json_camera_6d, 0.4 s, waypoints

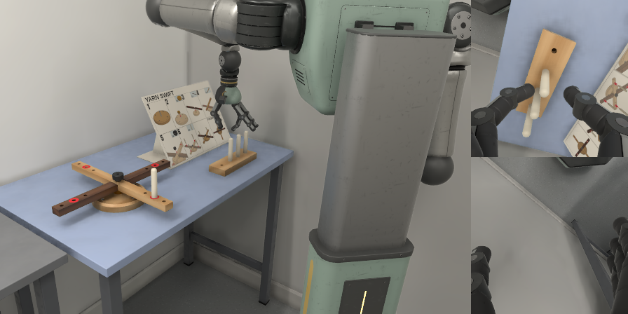R 443 27 1454, -5 92 40, -98 3 -18, 126, tips 0 -75 145, 23 74 147, 0 74 147, -23 74 147. L -31 -113 1458, -5 92 39, -95 -16 26, 31, tips 0 25 145, 23 -103 129, 0 -24 147, -23 -101 131. Base. Camera 1477, 5 -92 -39
{"right": {"position": [0.443, 0.027, 1.454], "rotation": [0.180, 0.399, -0.899, -0.982, 0.025, -0.185], "gripper": 0.126, "thumb": [0.000, -0.075, 0.145], "index": [0.023, 0.074, 0.147], "middle": [0.000, 0.074, 0.147], "ring": [-0.023, 0.074, 0.147]}, "left": {"position": [-0.031, -0.113, 1.458], "rotation": [-0.298, 0.360, -0.884, -0.953, -0.163, 0.255], "gripper": 0.031, "thumb": [0.000, 0.025, 0.145], "index": [0.023, -0.103, 0.129], "middle": [0.000, -0.024, 0.147], "ring": [-0.023, -0.101, 0.131]}, "base": [0.000, 0.000, 0.000]}

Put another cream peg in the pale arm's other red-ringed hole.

{"right": {"position": [0.443, 0.027, 1.454], "rotation": [0.179, 0.399, -0.899, -0.982, 0.024, -0.185], "gripper": 0.126, "thumb": [0.000, -0.075, 0.145], "index": [0.023, 0.074, 0.147], "middle": [0.000, 0.074, 0.147], "ring": [-0.023, 0.074, 0.147]}, "left": {"position": [-0.009, -0.106, 1.501], "rotation": [-0.328, 0.360, -0.873, -0.943, -0.175, 0.283], "gripper": 0.031, "thumb": [0.000, 0.025, 0.145], "index": [0.023, -0.103, 0.129], "middle": [0.000, -0.024, 0.147], "ring": [-0.023, -0.103, 0.128]}, "base": [0.000, 0.000, 0.000]}
